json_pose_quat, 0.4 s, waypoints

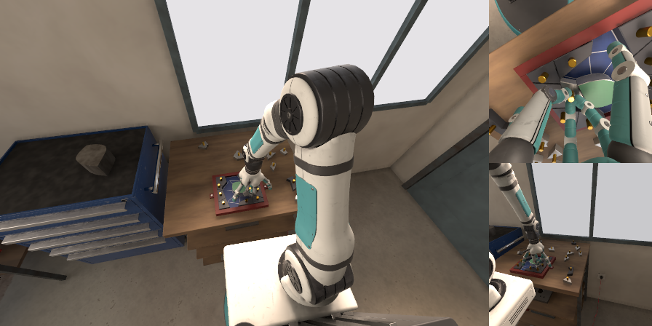R 440 81 58, -1 3 -100, 98 21 0, 7, tips 0 -10 146, 89 -29 145, 6 10 147, -7 9 146, -89 -29 145. Base. Camera 16 176 804, 61 -10 -79, -16 -99 0
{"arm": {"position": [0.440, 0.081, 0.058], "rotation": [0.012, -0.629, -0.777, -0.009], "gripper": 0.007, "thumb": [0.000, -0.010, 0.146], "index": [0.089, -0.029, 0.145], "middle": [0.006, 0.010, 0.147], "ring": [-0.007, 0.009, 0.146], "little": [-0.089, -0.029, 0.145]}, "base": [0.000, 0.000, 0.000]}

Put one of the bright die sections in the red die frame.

{"arm": {"position": [0.440, 0.081, 0.053], "gripper": 0.000, "thumb": [-0.001, 0.005, 0.136], "middle": [-0.004, -0.004, 0.137], "ring": [0.001, 0.002, 0.140], "little": [-0.090, -0.029, 0.145]}}
